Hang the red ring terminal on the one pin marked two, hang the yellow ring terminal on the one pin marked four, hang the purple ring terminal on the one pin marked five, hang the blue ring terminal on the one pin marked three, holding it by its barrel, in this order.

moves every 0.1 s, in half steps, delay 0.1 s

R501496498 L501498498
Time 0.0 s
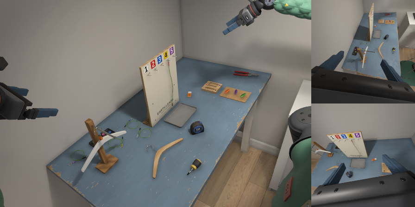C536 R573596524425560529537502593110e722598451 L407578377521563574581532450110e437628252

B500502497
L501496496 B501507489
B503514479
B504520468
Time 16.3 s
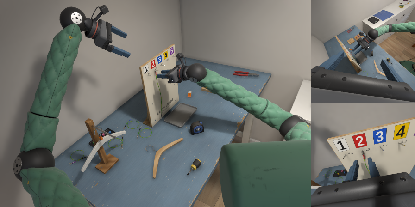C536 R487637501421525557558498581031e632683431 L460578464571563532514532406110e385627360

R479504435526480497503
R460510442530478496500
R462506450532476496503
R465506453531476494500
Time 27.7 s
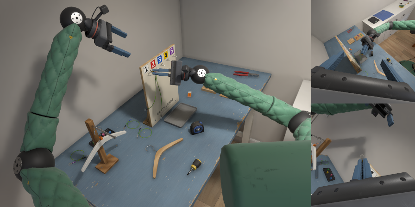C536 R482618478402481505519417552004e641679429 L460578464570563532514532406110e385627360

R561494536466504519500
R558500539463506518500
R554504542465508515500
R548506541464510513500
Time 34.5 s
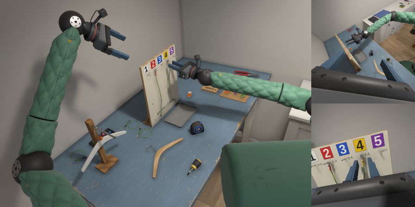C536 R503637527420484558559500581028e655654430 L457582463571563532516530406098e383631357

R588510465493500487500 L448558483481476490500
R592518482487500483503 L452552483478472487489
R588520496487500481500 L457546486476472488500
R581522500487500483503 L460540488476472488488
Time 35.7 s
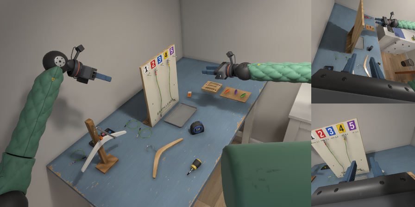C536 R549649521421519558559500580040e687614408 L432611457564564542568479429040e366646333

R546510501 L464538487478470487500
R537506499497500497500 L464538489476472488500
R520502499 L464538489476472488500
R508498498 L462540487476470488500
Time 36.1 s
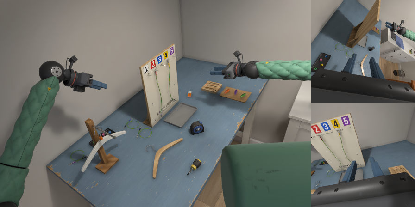C536 R559652522422524558559500580040e691610403 L425620455561565545578462450040e362648325

L462538487478470487500
L464538487478472487500
L464538487476472488500
L465538486476472488500
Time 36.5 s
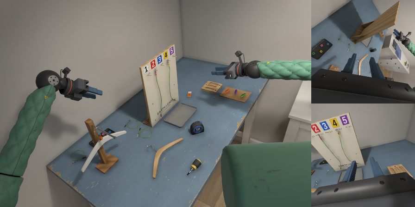C536 R560652522422525557559500580040e691610403 L417628453557568546582448475040e359650318

L464538487478470487500
L464538487478472487500
L464538487478472487500
L464538487476470488500
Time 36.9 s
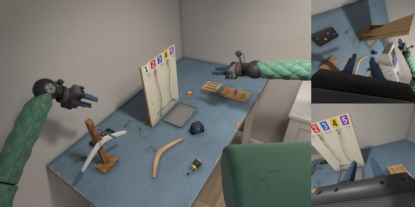C536 R560652522422525557559500580040e691610403 L409638451554571546578438504040e356651311

L464538487476470488500
L464540487476470488500
L464540487476472488500
L465538486476472488500
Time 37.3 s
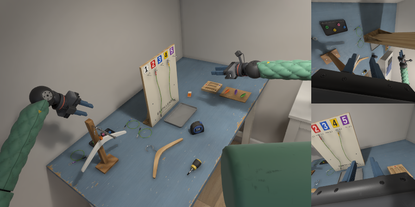C536 R560652522422525557559500580040e691610403 L402647448551574545569434531040e355652307

L466538488478472487500
L464538487478470487500
L464538487478470487500
L465538486476470488500
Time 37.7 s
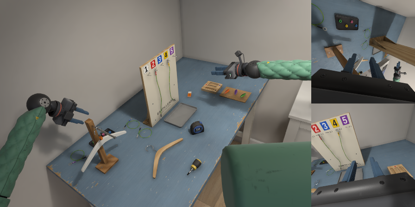C536 R560652522422525557559500580040e691610403 L395654447549576543556435552040e354653304

L467540486476472488500
L465540486476472488500
L465538486478472487500
L464538487476470488500
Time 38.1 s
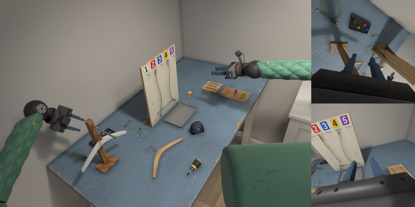C536 R560652522422525557559500580040e691610403 L387664444547579539534442574040e353654300

L465538486476470488500
L465538486476470488500
L465538486476472488500
L465536486476472488500
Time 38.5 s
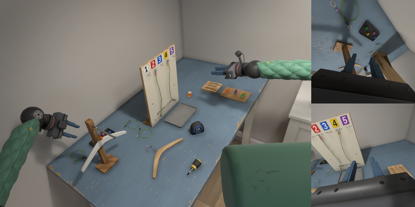C536 R560652522422525557559500580040e691610403 L381671442547581536515453587040e353654298

L467538486478472487500e502502506
L467538486479470489500
L468538488477470490500
L468540488476470488500
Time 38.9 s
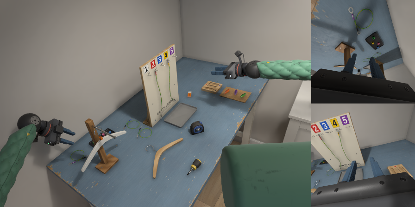C536 R560652522422525557559500580040e691610403 L374679440547582532492467594040e352654296

L468542488478472487500
L465546486478472487500
L467554486478472487500
L468564488479474489500
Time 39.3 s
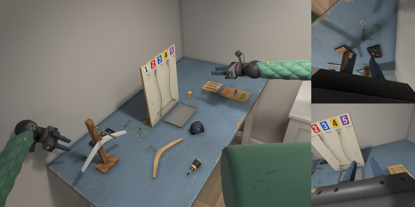C536 R560652522422525557559500580040e691610403 L366690437548583528468487594040e353657296

L480572493483480492500
L496576499488486495500
L506566500
L509552502498498501500
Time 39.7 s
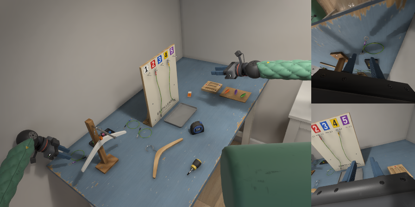C536 R560652522422525557559500580040e691610403 L363706437550583525455500589040e354661297

L506528500
L504508499
hold
hold
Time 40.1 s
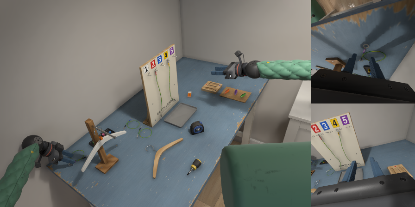C536 R560652522422525557559500580040e691610403 L364711437549583525455500589040e354663297

hold
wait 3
R501496498 L501494498
hold
hold
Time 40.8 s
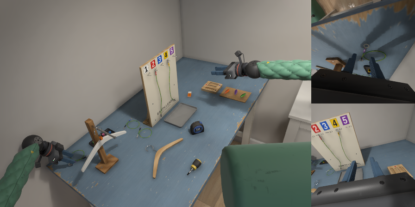C536 R560652522422525557559500580040e691610403 L364711437549583525455500589040e354663297

hold
R501496498 L497512497500504500474
L495528495500508500500
L497530495
L499520496
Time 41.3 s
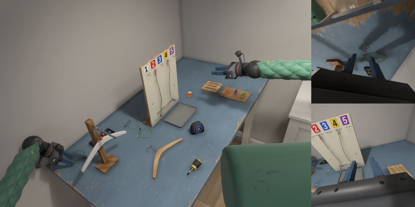C536 R560652522422525557559500580040e691610403 L363715436550583523458500591025e355664298

L504508499
L509502502500502500500
L511502503
hold
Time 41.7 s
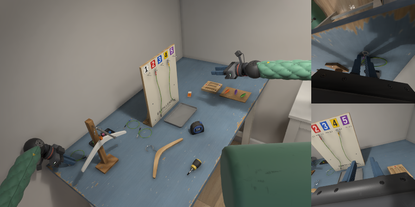C536 R560652522422525557559500580040e691610403 L363717436550583523459500591014e355665298

hold
hold
L504502501502500499487
hold
L504500499
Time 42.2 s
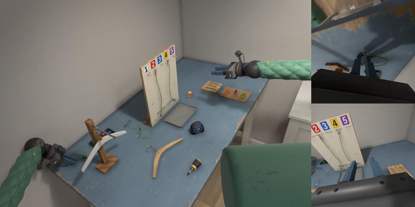C536 R560652522422525557559500580040e691610403 L364717436550584523459500591005e355665298

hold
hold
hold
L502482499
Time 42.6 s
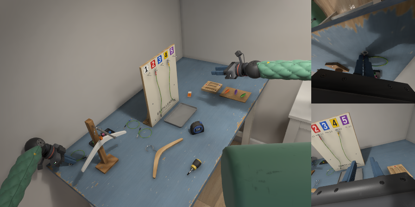C536 R560652522422525557559500580040e691610403 L364717437550583523459500591004e355665298

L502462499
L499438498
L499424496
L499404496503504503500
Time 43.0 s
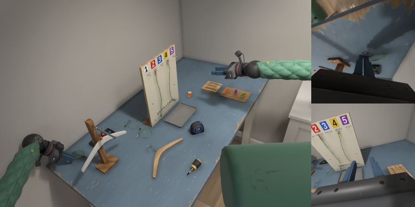C536 R560652522422525557559500580040e691610403 L364706437550583523459499591006e354662298

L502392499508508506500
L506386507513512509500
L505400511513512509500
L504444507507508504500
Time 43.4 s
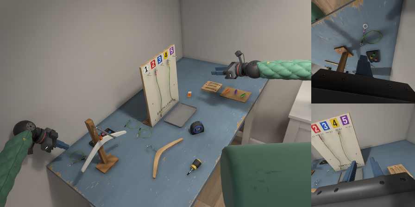C536 R560652522422525557559500580040e691610403 L365685438547584526466490593000e353655298

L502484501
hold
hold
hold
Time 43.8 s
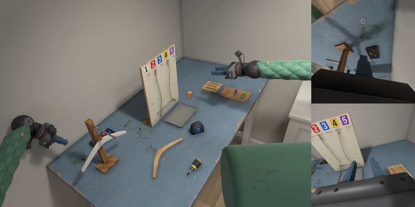C536 R560652522422525557559500580040e691610403 L365683438547584526467490594000e353654299

L500516494498500499510
L498538492497500497522
L496566491495500495500
L493584489493500496513
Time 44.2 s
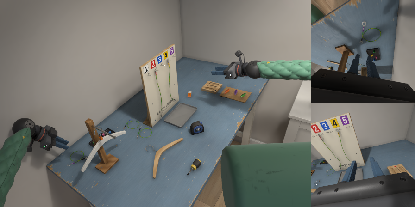C536 R560652522422525557559500580040e691610403 L365691437549584524467492594022e353657299

L493592487491500496500
L495586487493500496505
L495562489495500495500
L496540491
